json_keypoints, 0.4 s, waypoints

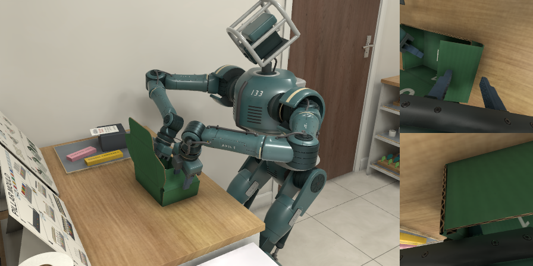R 502 -96 23, 56 1 -83, -1 100 0, 9. L 478 131 94, 0 -43 -90, 0 90 -43, 55. Base. Camera 979 1085 709, -47 -79 -39, -85 52 -1
{"right": {"points": [434.2, -96.8, 122.2, 502.1, -110.4, 23.1, 501.8, -81.4, 23.2]}, "left": {"points": [478.5, 181.9, 202.3, 478.5, 164.8, 77.7, 478.4, 96.6, 109.9]}, "base": [0.0, 0.0, 0.000]}

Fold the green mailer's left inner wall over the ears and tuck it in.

{"right": {"points": [433.1, -97.6, 111.0, 504.0, -107.6, 14.1, 503.9, -87.6, 14.1]}, "left": {"points": [479.0, 143.9, 190.3, 478.8, 146.2, 63.5, 478.3, 67.9, 88.8]}, "base": [-0.1, 0.0, 0.000]}
